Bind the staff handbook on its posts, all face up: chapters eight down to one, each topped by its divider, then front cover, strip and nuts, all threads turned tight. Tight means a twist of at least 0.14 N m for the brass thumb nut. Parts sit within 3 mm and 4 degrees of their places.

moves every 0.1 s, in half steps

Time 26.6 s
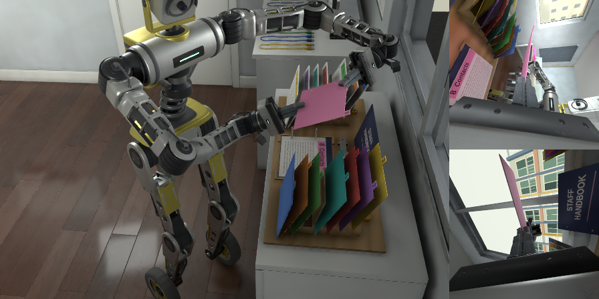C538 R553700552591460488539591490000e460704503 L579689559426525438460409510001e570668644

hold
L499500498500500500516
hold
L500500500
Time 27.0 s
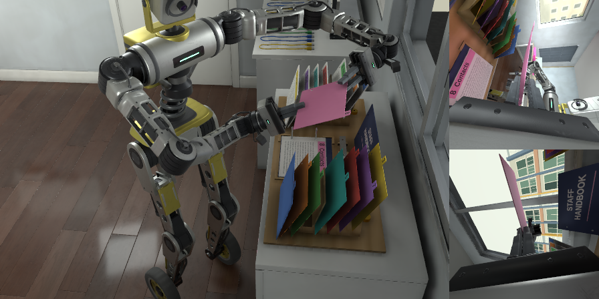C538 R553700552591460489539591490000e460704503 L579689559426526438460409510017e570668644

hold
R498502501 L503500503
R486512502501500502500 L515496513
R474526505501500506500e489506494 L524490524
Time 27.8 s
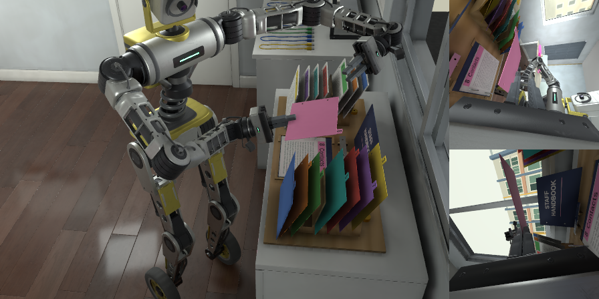C538 R546713554597478491521597492000e455705500 L584686570427534440451413509017e568666649

R480568504500494535500 L475498553506508469500
R480564504501494532500 L475498553506508469500
R484552503501494526500 L475498553506510469500
R487536501501496517500e497492493 L472496552506510469500
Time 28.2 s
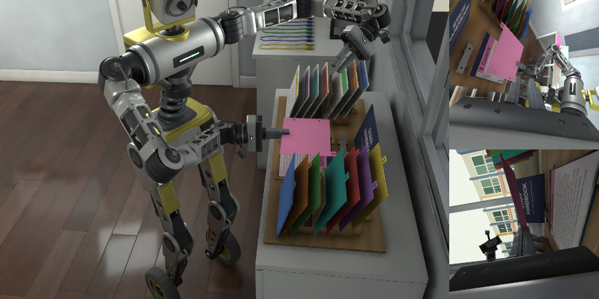C538 R542726554600500495500600493000e451705497 L579686580434551446434425509017e563665661

R494518501500498509500e502492495 L474496551506508469500
L478498549505508472500
L482498539506506478500
L487498525504504485500
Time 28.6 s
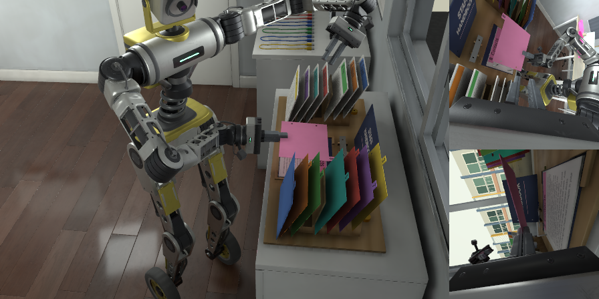C538 R541730555600506496494600493000e452705497 L573685592445569452419443511017e557666670

L494500511501504493500
L499500503
L500500500500500500500
hold
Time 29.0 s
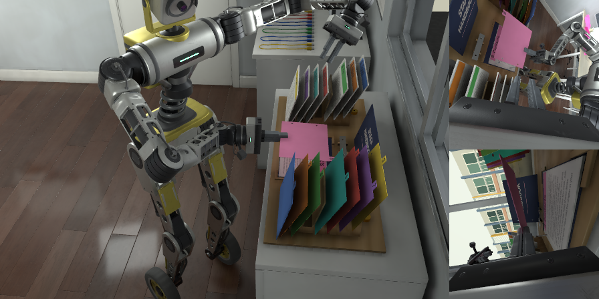C538 R541730554600506496494600493000e452704497 L572685594447571454417446511017e557666672

R501502502 L499500503
R504512514 L497506519497500497500
R504522524 L495516539492498492500
R503524521 L493526564487496486500
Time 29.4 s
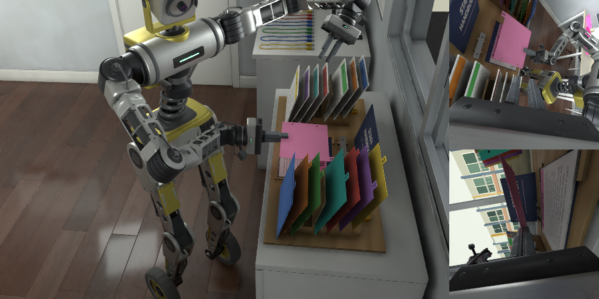C538 R541732557600506496494600493000e453707499 L572686598449571451415448512017e553668676

R501522506 L492532580486494482500e428536565
R500520500 L490536585486494482500e420546562
R500518500 L490536585486496482500e413544556
L490536585486496482500
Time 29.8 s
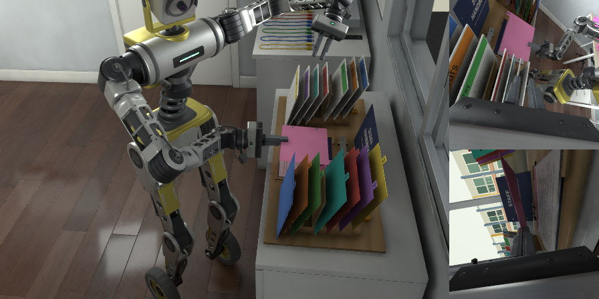C538 R542736558600506496494600493000e453709501 L570693614460571442409460513017e535676690

L490532581486494482500
R500500500 L492526565489496485500
L493518544493498490500
L498510521
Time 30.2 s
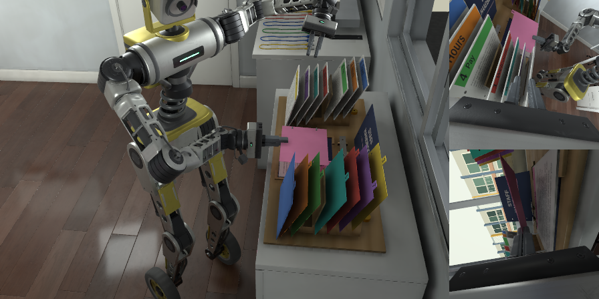C538 R542737558600506496494600493000e453709501 L568700631472569434404474513017e520682696

L501502506
hold
hold
R500514500 L500516500501500508497
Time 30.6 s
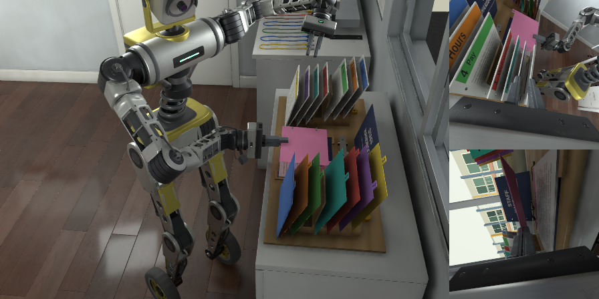C538 R542737558600506496494600493000e453709501 L568700632472569434404474513017e520682696

R500530500 L499534498502500514500
R500536500 L497548499503500521500e511502495
R500532500 L496554500502500525500
R500518500 L492550501502500519500
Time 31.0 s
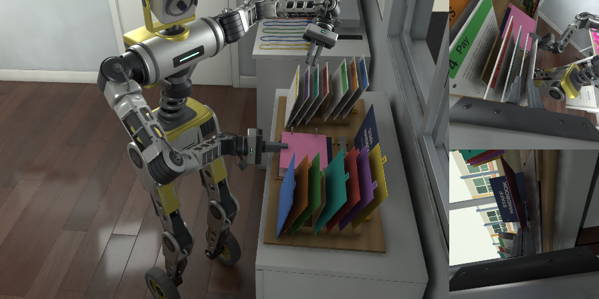C538 R542744558600506496494600493000e452712504 L567710631461565435409460513014e522682695

R500506500 L488542503501500508500
L484536503
L486532502
L492518501
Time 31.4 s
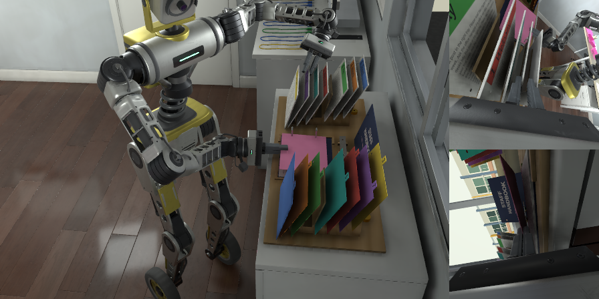C538 R542745558600506496494600493000e452713504 L564718632459564435411456513014e520682696

hold
hold
R500498500500500500513 L500500500501500502486
hold
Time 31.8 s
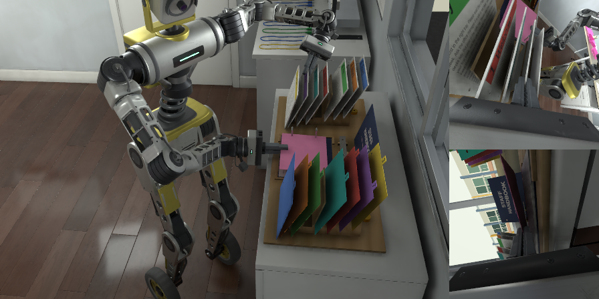C538 R542745558600506496494600493013e452713504 L564719632459564435411456513003e520682696

hold
L496498502500500500500
R497500497 L498496501
R486500484 L501476497499500494500
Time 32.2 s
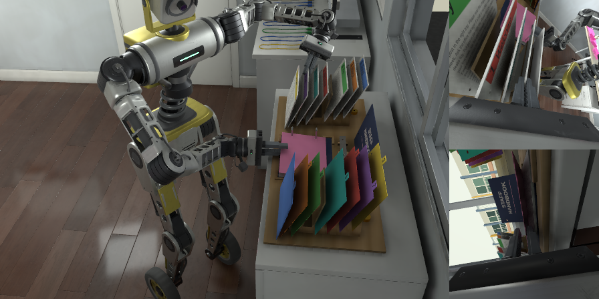C538 R541745558600506496494600493013e452713504 L564718632460565435411457512003e520682696

R476500471e482488475 L505452491498500486500e494506501
R470498461e475484467 L508428483497500479500e496506500
R467496455500500500517e467484464 L511412475496500476500e508500499
R467484460e467480464 L512412458497500484500e527492492
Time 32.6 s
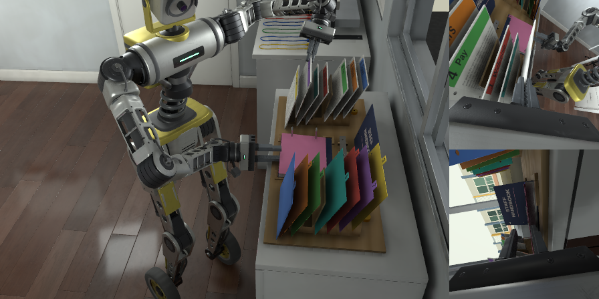C538 R535743551600505497495600493028e446709497 L566704629470569434405471513003e519683696

R468476466501502502500e468476468 L510418439497500493500
R480446485499502494500e481478478 L510424428
R495428498499502487500e497482488 L510428428
R511424510499504478500e514496502 L510434428499500503500
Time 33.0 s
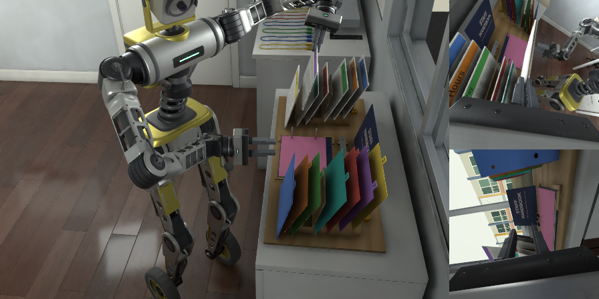C538 R531731546600499495500600493030e442705491 L568685612472569434404474513003e532678692

R525426517500506470500e527508517 L510442428501500506500
R529430522499506468500e533512525 L512464429502502514500
R529430520499506468500e534510527 L514486433502502523500
R526430519499506468500e534508527 L513506435505502531500
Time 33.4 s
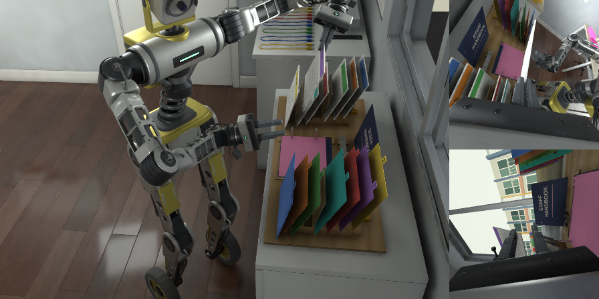C538 R537715551596475491524597491030e448706496 L571679597461566436409460514003e546671683

R524434520500504470500e534506527 L513516435506504533500
R520450515500504476500e529504522 L514518437506504534500
R513466510500502485500 L514518437506504534500
R507482506500500491500 L514516437506504534500
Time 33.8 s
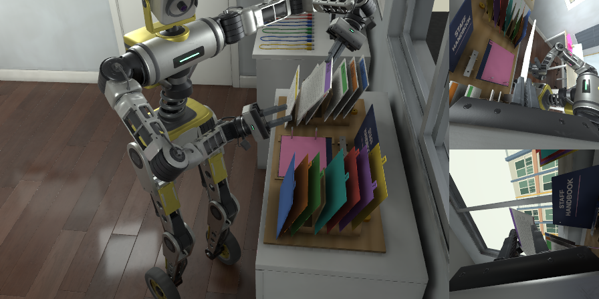C538 R541705554591460488539592490030e455707501 L574683582442557441424437514003e558666670

R501494502 L514516437505502535500
L514516437506502534500
L514516437507504536500
L514514437507504536500
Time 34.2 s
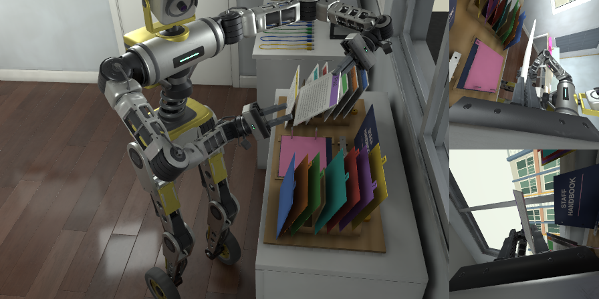C538 R541704554591459488540591491030e455707501 L577686568427541446445418512003e567664653

L515514441506502533500
L512510453505502526500
L507508466504502518500
R500500500 L503504483501500508500
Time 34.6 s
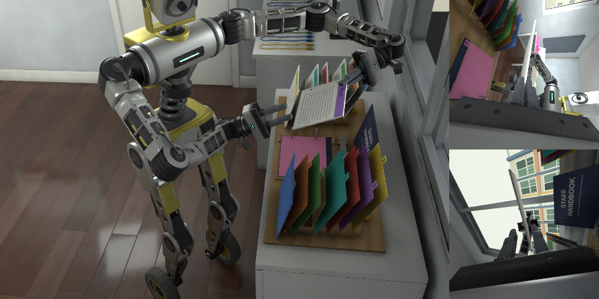C538 R541705554591460488540591491030e455707501 L579689559420530448460409510003e571667637

L500500496499500503500
hold
hold
R513494499
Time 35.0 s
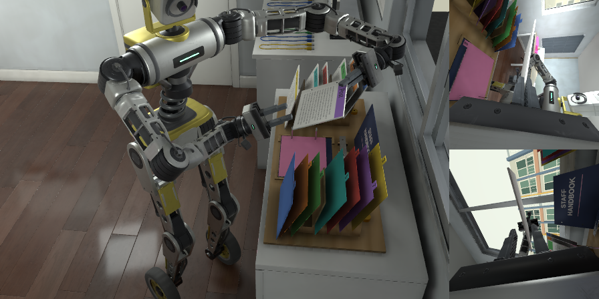C538 R541705554591460488540591491030e455707501 L579689558420529448460409510003e571667637

R527488497
R537484495
R543482494
R537482495
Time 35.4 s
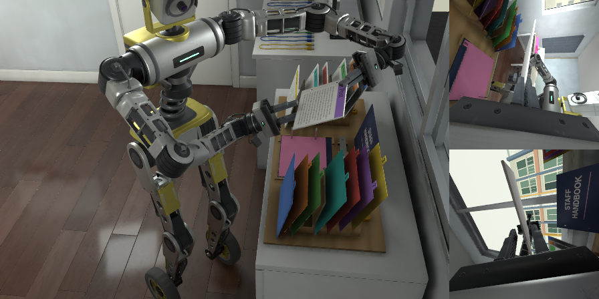C538 R550701553591459488540591491030e458705502 L579689558420529448460409510003e571667637

R527486497
R514494498
hold
hold
R498500501500502500470
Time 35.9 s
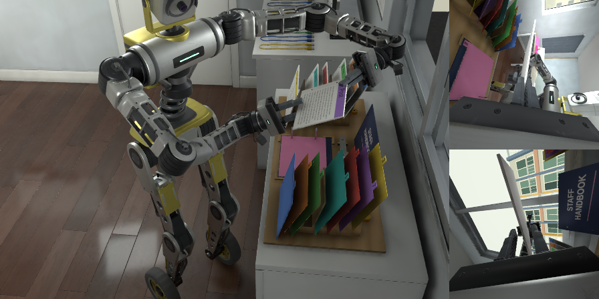C538 R553699552591460488540591491030e460704503 L579688559420529448460409510003e571667637

hold
hold
hold
L500500500500500500514
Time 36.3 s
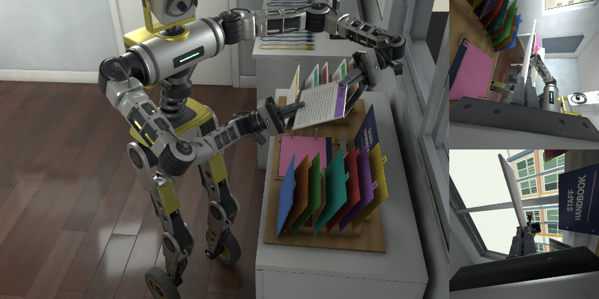C538 R552699552591459488540591490003e460704503 L579688559420529448460409510003e571667637

hold
hold
hold
R498502501 L503500503
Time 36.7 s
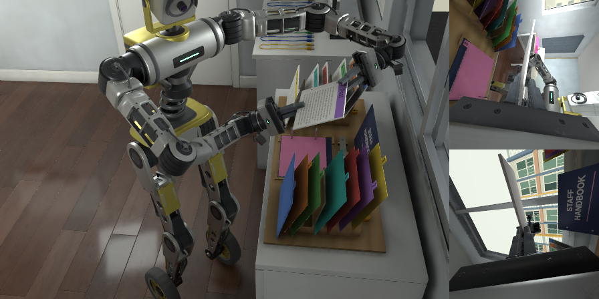C538 R552700552591460488539591490003e460705503 L579688559420529448460409510017e571667637

R488512503499498503500 L519494513
R476526504499498507500e488502492 L531488526501500497500
R474546505501496517500e482504488 L525486541500500489500
R476564504501496528500e477504484 L512488556500502480500
